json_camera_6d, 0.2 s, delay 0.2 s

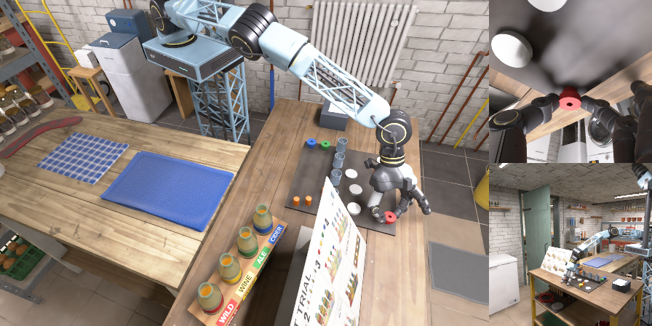R 439 156 806, 19 89 41, 95 -27 16, 27, tips 0 -27 175, 30 98 175, 0 23 177, -30 101 174. Base. Camera 776, -8 -67 -74
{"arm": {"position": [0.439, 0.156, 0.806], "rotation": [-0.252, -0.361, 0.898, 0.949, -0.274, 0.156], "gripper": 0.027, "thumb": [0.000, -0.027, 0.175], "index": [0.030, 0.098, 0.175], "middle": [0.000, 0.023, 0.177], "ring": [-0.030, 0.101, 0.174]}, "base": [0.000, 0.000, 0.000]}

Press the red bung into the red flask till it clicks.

{"arm": {"position": [0.441, 0.157, 0.804], "rotation": [-0.251, -0.360, 0.898, 0.949, -0.275, 0.155], "gripper": 0.012, "thumb": [0.000, -0.003, 0.165], "index": [0.030, 0.094, 0.177], "middle": [0.000, -0.012, 0.159], "ring": [-0.030, 0.095, 0.177]}, "base": [0.000, 0.000, 0.000]}
